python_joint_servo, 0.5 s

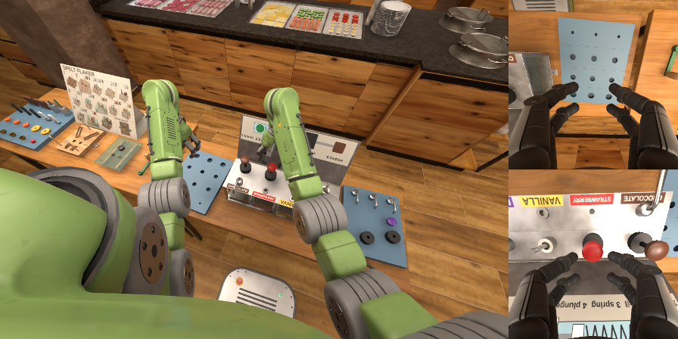R joints -31 22 47 44 118 150 61, 536 75 238, 0 0 -100, 4 100 0, 43, tips 18 -30 147, 18 30 147, -18 29 146, -18 -29 146. L joints 28 -4 80 35 124 143 3, 486 416 230, 0 0 -100, 4 100 0, 44, tips 18 30 146, 18 -30 147, -18 -30 147, -18 30 147. Torso joints 775. Base. Camera 101 22 829, 52 15 -84, 28 -96 0
right.servo_j([-0.538, 0.390, 0.823, 0.773, 2.060, 2.622, 1.068])
right.gripper.move(0.043)
right.move_thumb(0.018, -0.030, 0.147)
right.move_index(0.018, 0.030, 0.147)
right.move_middle(-0.018, 0.029, 0.146)
right.move_ring(-0.018, -0.029, 0.146)
left.servo_j([0.493, -0.074, 1.403, 0.603, 2.159, 2.499, 0.055])
left.gripper.move(0.044)
left.move_thumb(0.018, 0.030, 0.146)
left.move_index(0.018, -0.030, 0.147)
left.move_middle(-0.018, -0.030, 0.147)
left.move_ring(-0.018, 0.030, 0.147)
torso.move(0.775)
base.move(0.000, 0.000, 0.000)

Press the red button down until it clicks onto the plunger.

right.servo_j([-0.538, 0.388, 0.825, 0.773, 2.059, 2.623, 1.067])
right.gripper.move(0.029)
right.move_thumb(0.018, -0.022, 0.147)
right.move_index(0.018, 0.022, 0.147)
right.move_middle(-0.018, 0.024, 0.146)
right.move_ring(-0.018, -0.024, 0.146)
left.move_ring(-0.018, 0.030, 0.146)
